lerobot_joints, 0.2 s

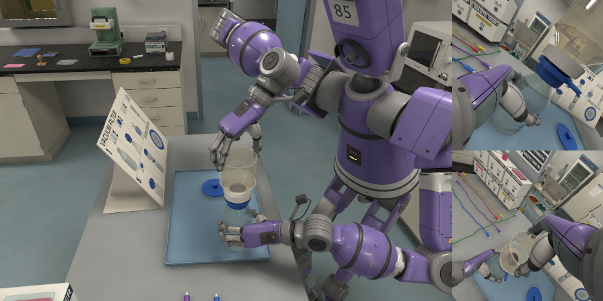R joints 152 30 -102 117 -96 84 -85, 466 -41 301, 0 1 -100, 99 -14 0, 85, tips 14 -2 125, 24 100 126, 6 97 125, -10 41 59. L joints 42 33 -41 117 40 -31 75, 465 -48 93, 0 -94 -34, -100 0 0, 77, tips 16 0 124, 21 -92 125, 4 -93 125, -12 -94 121. Torso joints 436. Base. Camera 819 422 712, -47 -69 -56, -82 57 0
{"right_j1.pos": 152.2, "right_j2.pos": 29.9, "right_j3.pos": -101.7, "right_j4.pos": 117.2, "right_j5.pos": -95.7, "right_j6.pos": 84.1, "right_j7.pos": -85.4, "right_grip.pos": 89, "right_thumb_x.pos": 14.5, "right_thumb_y.pos": -1.6, "right_thumb_z.pos": 124.7, "right_index_x.pos": 23.6, "right_index_y.pos": 100.1, "right_index_z.pos": 126.0, "right_middle_x.pos": 5.9, "right_middle_y.pos": 97.5, "right_middle_z.pos": 125.4, "right_ring_x.pos": -9.9, "right_ring_y.pos": 41.0, "right_ring_z.pos": 58.5, "left_j1.pos": 42.1, "left_j2.pos": 32.6, "left_j3.pos": -40.9, "left_j4.pos": 116.9, "left_j5.pos": 39.6, "left_j6.pos": -30.9, "left_j7.pos": 74.8, "left_grip.pos": 80, "left_thumb_x.pos": 15.7, "left_thumb_y.pos": -0.4, "left_thumb_z.pos": 124.1, "left_index_x.pos": 21.1, "left_index_y.pos": -91.8, "left_index_z.pos": 125.3, "left_middle_x.pos": 4.0, "left_middle_y.pos": -93.5, "left_middle_z.pos": 125.1, "left_ring_x.pos": -12.2, "left_ring_y.pos": -93.5, "left_ring_z.pos": 121.5, "t1.pos": 435.9, "forward.pos": 0.0, "left.pos": 0.0, "turn_left.pos": 0.0}

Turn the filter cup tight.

{"right_j1.pos": 154.0, "right_j2.pos": 18.7, "right_j3.pos": -105.2, "right_j4.pos": 107.9, "right_j5.pos": -87.1, "right_j6.pos": 97.7, "right_j7.pos": -59.6, "right_grip.pos": 73, "right_thumb_x.pos": 15.7, "right_thumb_y.pos": 24.2, "right_thumb_z.pos": 124.8, "right_index_x.pos": 22.7, "right_index_y.pos": 90.2, "right_index_z.pos": 128.0, "right_middle_x.pos": 5.9, "right_middle_y.pos": 83.5, "right_middle_z.pos": 124.4, "right_ring_x.pos": -9.9, "right_ring_y.pos": 41.7, "right_ring_z.pos": 57.1, "left_j1.pos": 41.9, "left_j2.pos": 32.5, "left_j3.pos": -40.9, "left_j4.pos": 116.9, "left_j5.pos": 39.3, "left_j6.pos": -30.8, "left_j7.pos": 74.8, "left_grip.pos": 65, "left_thumb_x.pos": 15.8, "left_thumb_y.pos": -33.8, "left_thumb_z.pos": 122.1, "left_index_x.pos": 20.1, "left_index_y.pos": -73.4, "left_index_z.pos": 125.5, "left_middle_x.pos": 3.9, "left_middle_y.pos": -82.9, "left_middle_z.pos": 125.3, "left_ring_x.pos": -11.7, "left_ring_y.pos": -88.5, "left_ring_z.pos": 121.7, "t1.pos": 436.3, "forward.pos": -0.1, "left.pos": 0.1, "turn_left.pos": 0.0}
